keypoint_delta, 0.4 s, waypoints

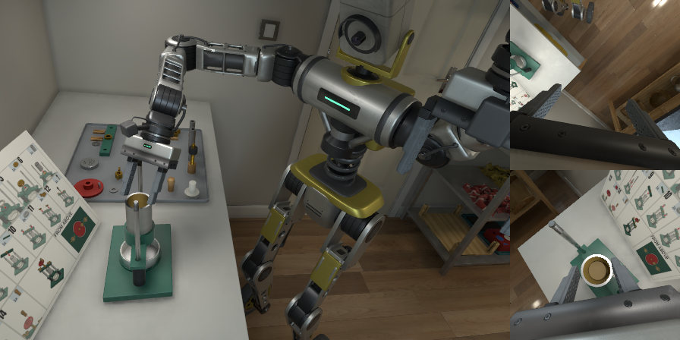R -168 514 579, -16 84 -52, -95 0 30, 54. L 262 204 303, 0 100 0, 68 0 -73, 110. Base. Camera 739, 10 57 81, 99 -17 0

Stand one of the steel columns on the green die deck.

R501490499498502502498501502 L500499500 B499500500
